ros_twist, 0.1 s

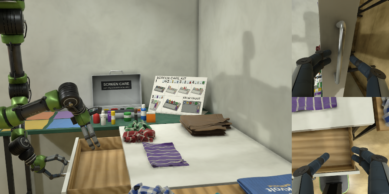R 467 -166 932, 37 0 -93, 0 -100 1, 55, tips 0 -36 145, 12 35 146, -12 36 147. L 296 98 724, 96 0 -27, -27 0 -96, 45, tips 0 32 145, 12 -30 147, -12 -30 147. Base. Camera 512 -1422 1326, 13 98 -17, 99 -14 -2

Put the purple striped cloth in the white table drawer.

right_twist: {linear: {x: 0.000, y: 0.000, z: 0.000}, angular: {x: 0.00, y: 0.00, z: 0.00}}
right_gripper: {position: 0.055}
right_thumb: {thumb_x: 0.000, thumb_y: 0.000, thumb_z: 0.000}
right_index: {index_x: 0.000, index_y: 0.000, index_z: 0.000}
right_middle: {middle_x: 0.000, middle_y: 0.000, middle_z: 0.000}
left_twist: {linear: {x: -0.066, y: 0.001, z: 0.019}, angular: {x: 0.00, y: 0.00, z: 0.00}}
left_gripper: {position: 0.045}
left_thumb: {thumb_x: 0.000, thumb_y: 0.000, thumb_z: 0.000}
left_index: {index_x: 0.000, index_y: 0.000, index_z: 0.000}
left_middle: {middle_x: 0.000, middle_y: 0.000, middle_z: 0.000}
cmd_vel: {linear: {x: 0.000, y: 0.000}, angular: {z: 0.00}}
